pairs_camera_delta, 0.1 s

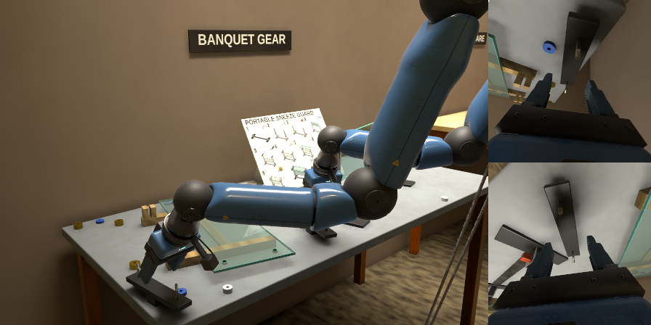R 208 127 1268, -9 83 55, -94 11 -33, 62. L -180 227 932, -40 70 59, -69 20 -70, 62. Base. Camera 532, -2 -97 -25

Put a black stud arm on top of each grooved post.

R: position x=+0 y=+12 z=+6 rotation rx=+0.3 ry=-0.1 rz=+0.4 | L: position x=-2 y=+10 z=+5
